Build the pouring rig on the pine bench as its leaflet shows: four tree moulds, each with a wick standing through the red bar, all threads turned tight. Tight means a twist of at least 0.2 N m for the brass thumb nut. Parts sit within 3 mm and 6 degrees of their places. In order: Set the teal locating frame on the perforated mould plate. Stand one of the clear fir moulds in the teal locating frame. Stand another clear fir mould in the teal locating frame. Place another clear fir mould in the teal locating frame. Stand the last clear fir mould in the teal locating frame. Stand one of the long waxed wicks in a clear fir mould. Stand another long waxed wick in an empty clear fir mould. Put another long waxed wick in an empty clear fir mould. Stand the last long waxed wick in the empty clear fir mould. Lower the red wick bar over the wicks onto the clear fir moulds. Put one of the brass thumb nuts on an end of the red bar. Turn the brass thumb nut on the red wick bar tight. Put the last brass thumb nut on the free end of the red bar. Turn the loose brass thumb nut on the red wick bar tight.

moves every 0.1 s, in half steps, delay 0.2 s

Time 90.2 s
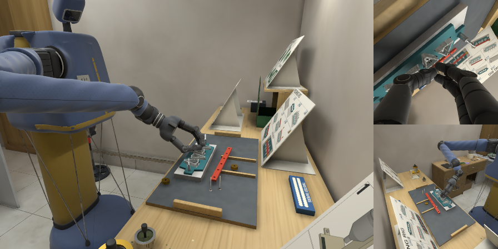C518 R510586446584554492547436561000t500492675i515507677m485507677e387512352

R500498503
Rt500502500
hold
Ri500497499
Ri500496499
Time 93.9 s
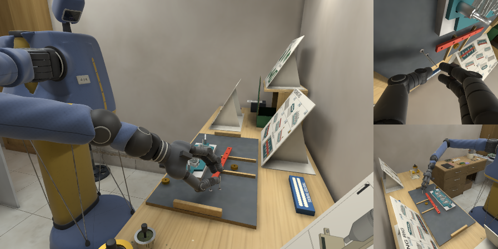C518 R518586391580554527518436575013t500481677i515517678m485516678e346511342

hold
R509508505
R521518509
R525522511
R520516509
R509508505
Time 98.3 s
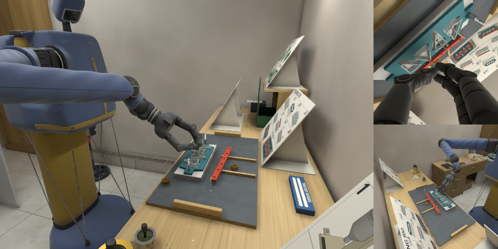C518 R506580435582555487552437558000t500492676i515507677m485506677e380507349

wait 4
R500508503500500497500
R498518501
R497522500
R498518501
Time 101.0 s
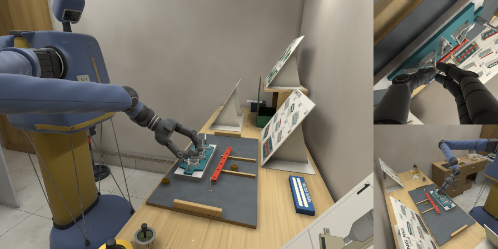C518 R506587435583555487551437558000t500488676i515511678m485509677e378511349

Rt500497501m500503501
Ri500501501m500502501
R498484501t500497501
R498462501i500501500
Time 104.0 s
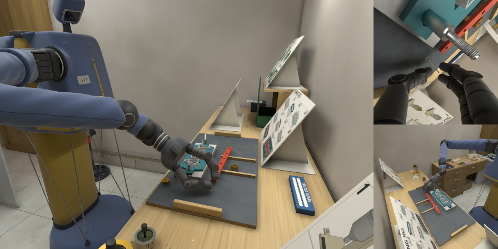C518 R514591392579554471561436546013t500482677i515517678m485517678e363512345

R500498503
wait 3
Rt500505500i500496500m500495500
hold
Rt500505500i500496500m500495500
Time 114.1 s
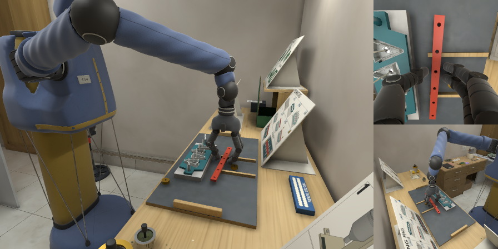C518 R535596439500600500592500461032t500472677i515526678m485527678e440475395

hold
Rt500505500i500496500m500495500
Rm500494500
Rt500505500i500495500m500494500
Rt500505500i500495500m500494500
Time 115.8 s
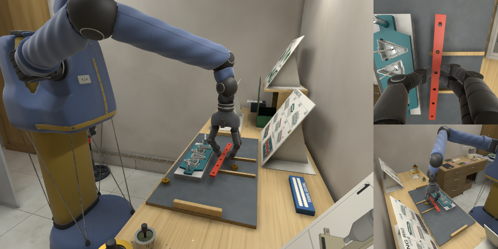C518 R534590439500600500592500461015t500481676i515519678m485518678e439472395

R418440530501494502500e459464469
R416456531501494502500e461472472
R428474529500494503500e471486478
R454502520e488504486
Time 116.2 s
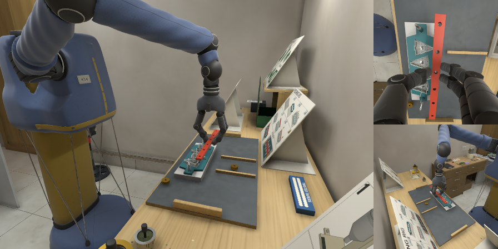C518 R519576445501600500594499465015t500481676i515519678m485518678e430463389

R482518510
R495516504501500502500
hold
R497498503
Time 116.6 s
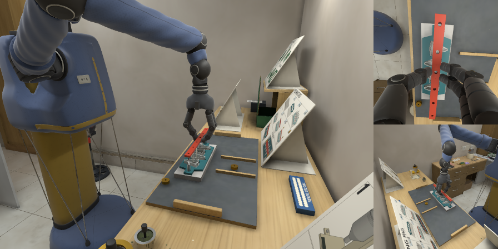C518 R511577448500600500595500467015t500481676i515519678m485518678e427462386

hold
hold
hold
hold
hold
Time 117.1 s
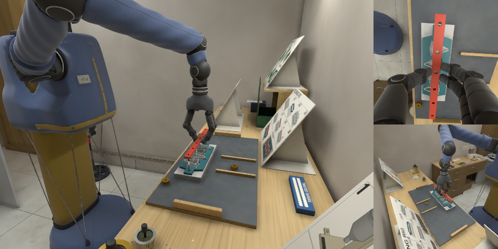C518 R511578448500600500595500467015t500481676i515519678m485518678e426462385

hold
R497500505496498498500
R496502508492498494500
R498504507493498495500
R498504504
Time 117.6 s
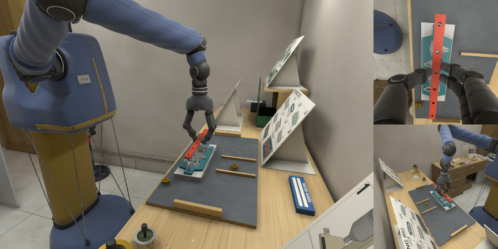C518 R511578448501600499595498468015t500481676i515519678m485518678e427462385

R498504501
R498504501
R498504501
R500506503
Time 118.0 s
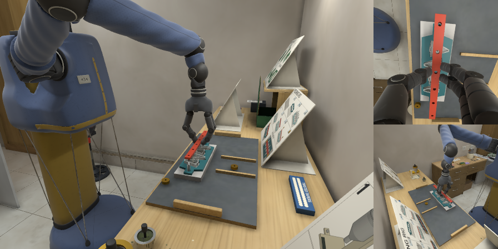C518 R511580448503600497595496469015t500481676i515519678m485518678e427463386

R500508503
R500510503
R498510501
R497512503
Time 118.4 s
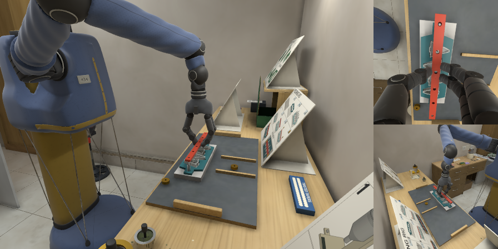C518 R511582448503600497595496469015t500481676i515519678m485518678e428464386

R497510503
R500508503
R500504503
R500502503
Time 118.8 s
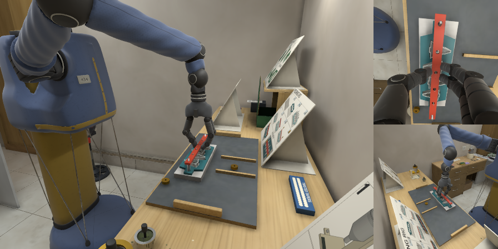C518 R510585448503600497595496469015t500481676i515519678m485518678e428466386

hold
hold
hold
hold
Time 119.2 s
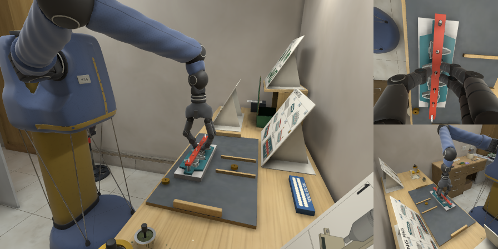C518 R511586448503600497595496469015t500481676i515518678m485518678e429467386

hold
Rt500507498i500495499m500494498
Rt500501500i500499500m500499500
Rt500499500i500502500m500502500
Rt500497500i500503500m500503500
Rt500496499i500504499m500504499
Rt500493500i500507500m500507500
Rt500494500i500504500m500506500
hold
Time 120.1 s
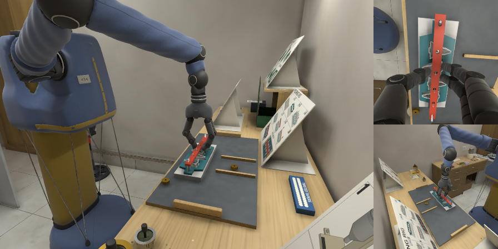C518 R511586448503600497595496469021t500478677i515522678m485521679e429467386

Ri500501501
hold
R497486503i500501500e498492501
R496464501500498500500m500499500e493476504
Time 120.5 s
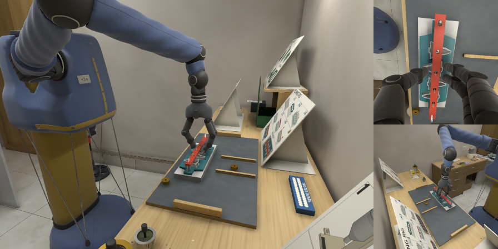C518 R511586448503600497595496469032t500472677i515526678m485527679e429467386

R489454491500482500500e481474493
R476462471498456501500e466478479
R466476456500438503500e457484468
R462486448500432503500e453486466
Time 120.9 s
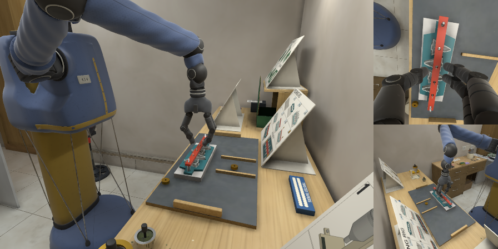C518 R509579446503600497598496479032t500472677i515527678m485526679e426462385

R463492450500430503500e455486468
R465494451500430503500e457488471
R463494450500430503500e456490472
R462496451500428503500e456492472
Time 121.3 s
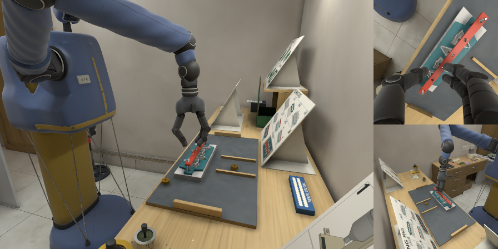C518 R501577435503600498595498530032t500472677i515527678m485526679e416457378

R462496451500428503500e456494472
R460500450500430503500e457496473
R462504451500430503500e458498475
R463504450500430503500e457496476
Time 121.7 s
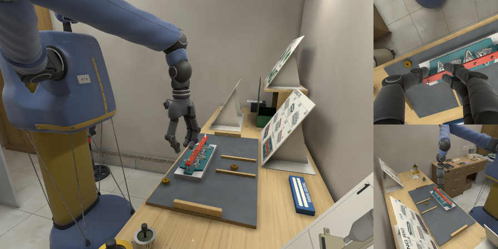C518 R493577424502600499566499576032t500472677i515527678m485526679e405455372

R463506450498430501500e457498476
R462508451500428500500e457502476
R464518454501432502500e463522471
R468534459500440503500e472548466
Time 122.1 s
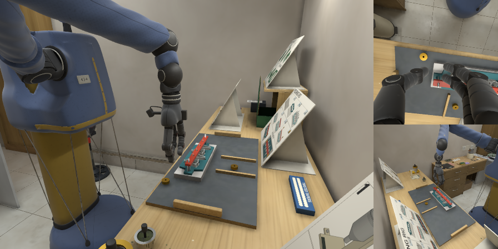C518 R485579412501600500517500598032t500472677i515527678m485526679e395453366

R477546470498458501500
R490544488500478500500
R497528500
R497510503
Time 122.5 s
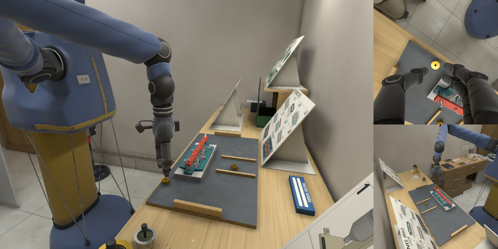C518 R479587404499600501479499598032t500472677i515527678m485526679e388460360

hold
hold
R500498503
R500498503
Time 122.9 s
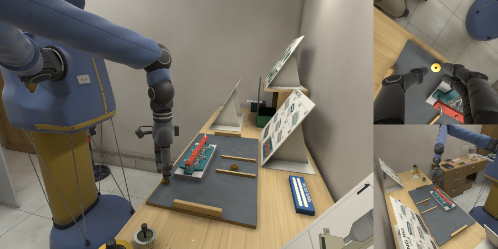C518 R478590404500600501478499597032t500472677i515527678m485526679e388462360

hold
hold
R500512500t500501500i500499500
R502528499
R502532499e509538492
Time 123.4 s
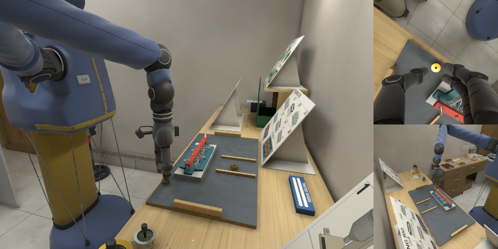C518 R479590404500600501478499597032t500472677i515527678m485526679e388462360

R500526500e503546487
R498514501e499534490
hold
hold
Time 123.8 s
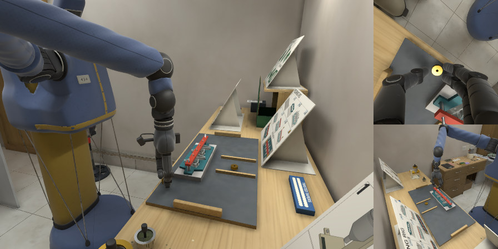C518 R479597403499600501478499597031t500473677i515526678m485526679e390469358

hold
Rt500505500i500495500m500494500
hold
Rt500505500i500495500m500494499
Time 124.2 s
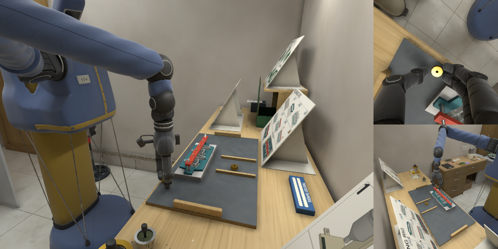C518 R479597403499600500478499597031t500473677i515526678m485526679e390470358

Rt500505500i500495500m500494499
Rt500505500i500495500m500494500
Rt500501500i500499500m500499500
Rt500505498i500497499m500498499
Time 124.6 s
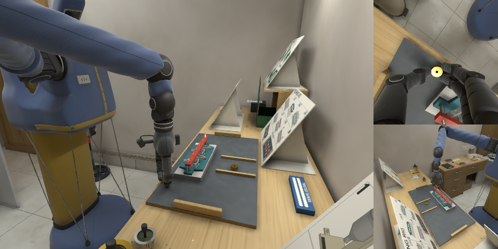C518 R479597403499600501478499597019t500479677i515520678m485519678e390470358

Rt500509496i500494497m500494497
Rt500512495i500491497m500491497
Ri500491497
R498484504t500511496i500491497m500491497
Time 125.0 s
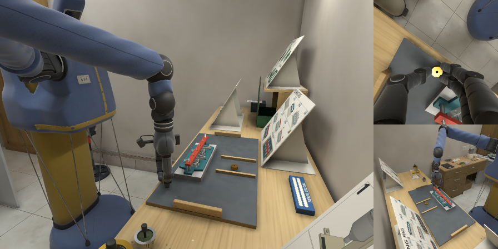C518 R479597403499600501478499597016t500480676i515520678m485518678e390470358

R500462503499498498500
R503446503499486498500
R505442506500466500500
R508452509500452503500
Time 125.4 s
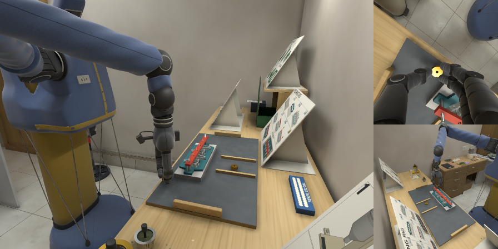C518 R479592403500600500476500597016t500481676i515519678m485518678e388469358

R509466508498446501500e512474514
R509478508500444500500e510478512
R509480508500444500500e509482511
R509480508500446500500e509484511
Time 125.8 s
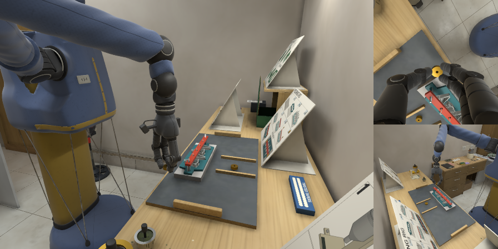C518 R481584404499600500443500582016t500481676i515519678m485518678e389462360

R509480508500446500500e509484511
R511480509500444500500e508484509
R511482509500444500500e508484509
R509486508500444500500e512488511
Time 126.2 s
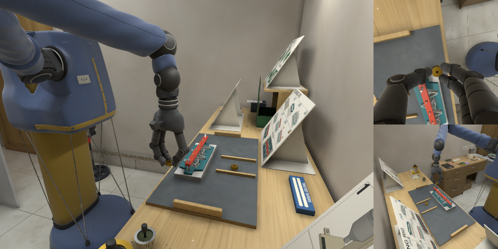C518 R483580406499600500414500551016t500481676i515519678m485518678e391458363

R509486508500444500500e508488509
R511486509500444497500e508488509
R511486509500444497500e509488511
R508488509500444500500e511492509
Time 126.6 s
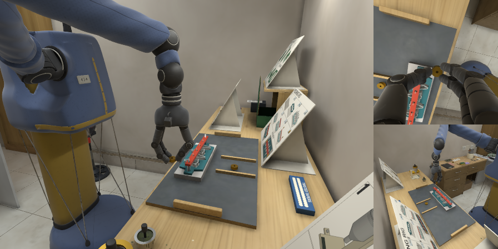C518 R486578407499600500401500510016t500481676i515519678m485518678e393454365

R508490509500444500500e510520497
R509490508500444500500e509520495
R511494507500444500500
R511492509500444500500
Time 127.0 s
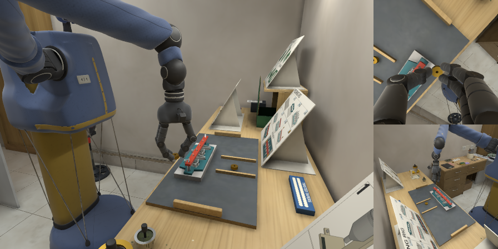C518 R488576409500600500405500467016t500481676i515519678m485518678e394452367

R509490511500444500500
R509490508500444497500
R509492508500444497500
R509494508500444500500e511512501
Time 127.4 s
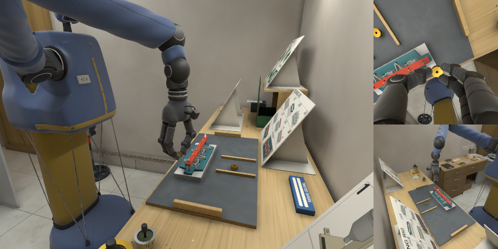C518 R491575410500600500428500431016t500481676i515519678m485518678e397451368

R511492509500444500500e513516500
R509494508500446500500
R509492508500446500500
R511492509500444500500
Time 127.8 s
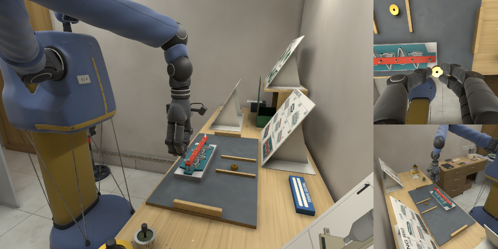C518 R493574411500600500463500407016t500481676i515519678m485518678e398452369

R511492509499444498500
R508492509499444498500e512488514
R508492509500444500500e512488514
R509494508502446499500e512488514
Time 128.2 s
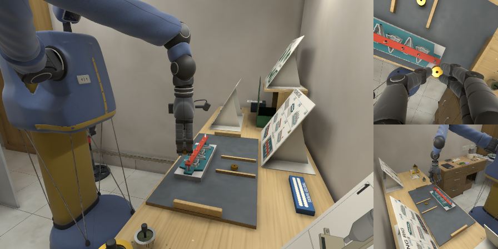C518 R496573412500600499505499400016t500481676i515519678m485518678e401449372

R509496508502450499500
R505502506500460500500
R504516505500478500500
R500518503500492500500
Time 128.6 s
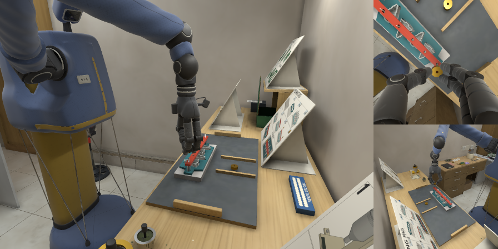C518 R498572414500600500543500410016t500481676i515519678m485518678e403445375

R498508501
hold
R498496504
hold
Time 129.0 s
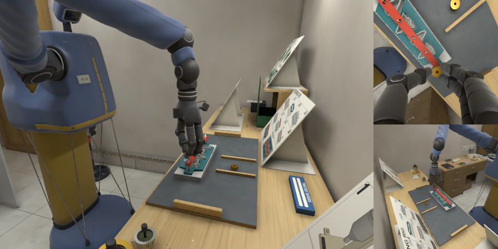C518 R498576414500600500549500413016t500481676i515519678m485518678e404446375

hold
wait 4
R500500503499500498500
R500504503497500497500
R498506501
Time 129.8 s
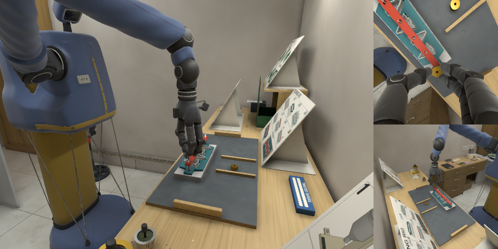C518 R498576414500600500549500413016t500481676i515519678m485518678e404447375

R498504501
R500504503
R498504504
R498506504
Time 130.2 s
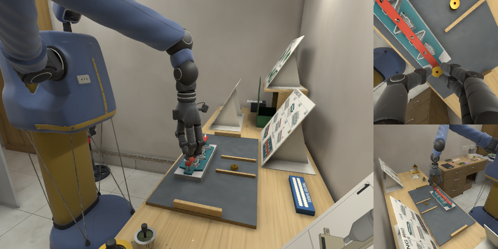C518 R498577414501600499549499413016t500481676i515519678m485518678e404447375

R500508503
R500508503
R500506503
R498504501
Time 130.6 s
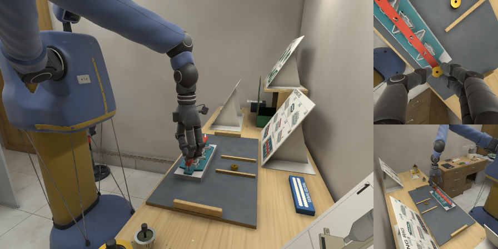C518 R498579414501600499549499413015t500481676i515519678m485518678e405448375

R497502503
hold
hold
hold
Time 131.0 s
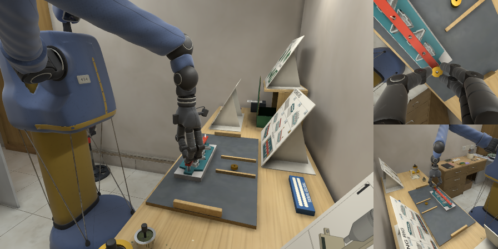C518 R498581414502600499549498413015t500481676i515519678m485518678e405449375

hold
Rm500490496
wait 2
R500498503501520502500t500509497m500491497
R501498504503544503500
R503500503501568502500i500492498m500492497e502552477
R503500503500586500500t500509497i500493498
R501498504500594500500
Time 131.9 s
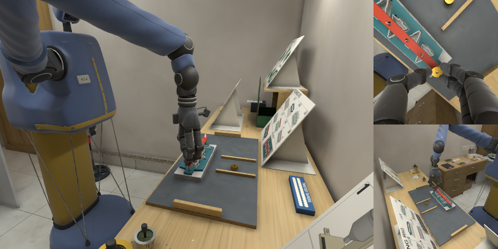C518 R498581414501600500535500406015t500480676i515519678m485518678e406451374

R501498504500594500500
R503500503500594500500e505516496
R501498502500592500500
R501498502498588501500e505516496
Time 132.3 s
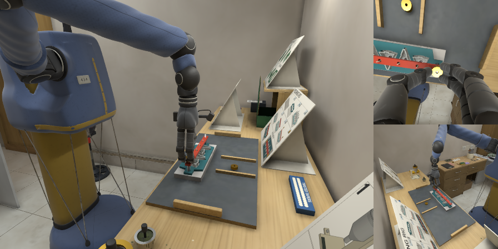C518 R499581414501600500468500405015t500480676i515519678m485518677e405460370

R501500502500590500500
R501498502500592500500
R500498500500594500500e502522493
R498498501500594500500
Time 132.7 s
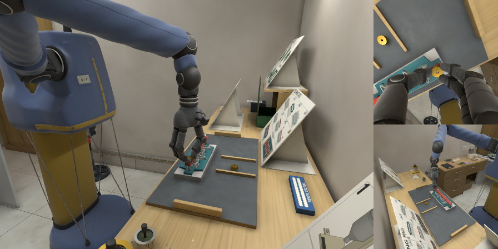C518 R499581414500600500415500447015t500481676i515519678m485518677e405462369

R498498501500596500500
R498498501500596500500e503524495
R498498501498594501500
R498498501500594500500
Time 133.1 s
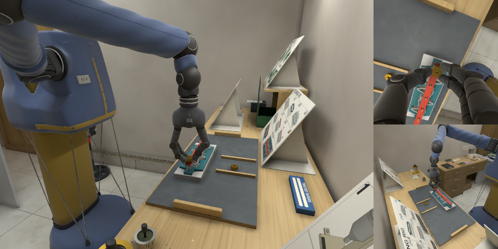C518 R499581413500600500401500516015t500480676i515519678m485518677e405467367

R498498501500594500500e499522493
R497498503500594500500
R498498504500594500500
R497498503501594502500e501520494
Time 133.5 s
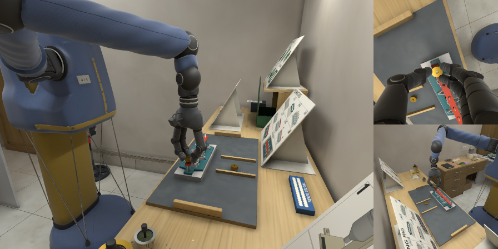C518 R499581413500600500437500577015t500480677i515519678m485518677e405471366

R497498503501594502500
R498498504500594500500
R498498504500592500500e499514496
R498498504498588501500e500498500
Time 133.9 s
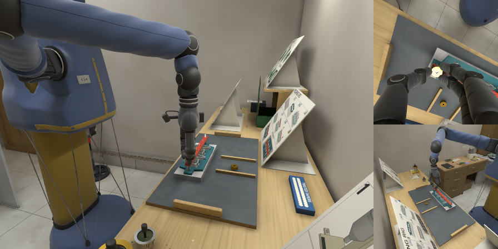C518 R499581413500600500503500600015t500480677i515518678m485517677e404474364

R498498504498586501500
R498498504500586500500e501498502
R498498504500588500500i500495498m500494498e497484503
R498498504500590500500
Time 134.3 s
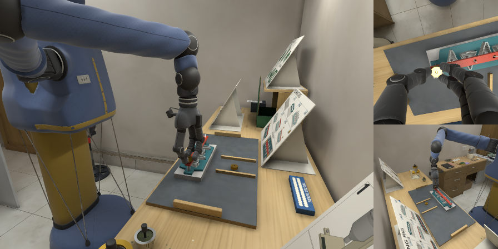C518 R498581413500600500565500576016t500479677i515518678m485517677e404476364

R499496506500594500500e499514496
R499498506500594500500
R499498506500594500500e502520496
R499496506500584500500e499502498
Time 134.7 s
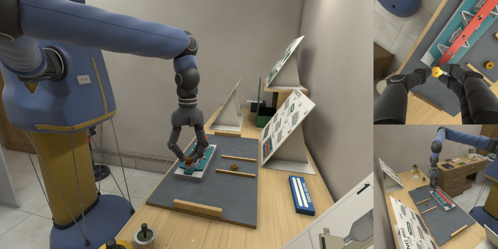C518 R498581413500600500599500517016t500479677i515518677m485517677e404474364

R499498506500566500500e501476507
R499496506499542498500e503472510
R501496504499518498500
hold
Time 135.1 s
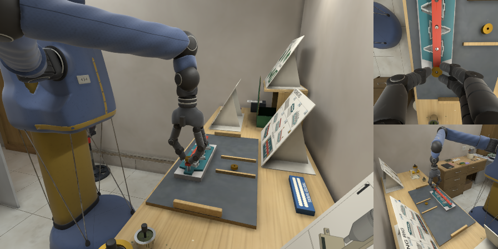C518 R498581413500600501590500456016t500480677i515518677m485517677e404473365

hold
R500498503500496500500t500507498i500496499m500495499e504492505
R500498503500490500500t500502499i500499499m500498499e502476509
R500496503500474500500t500499500i500501500m500501500e501470510
